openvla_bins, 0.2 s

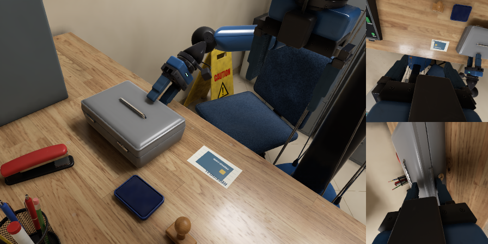R -73 -61 740, -61 79 -8, 33 34 88, 48. L 153 -57 398, -7 74 67, -72 -50 47, 94. Camera 533, 7 -74 -67

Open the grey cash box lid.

126 123 120 128 128 128 129 128 128 128 128 128 128 255
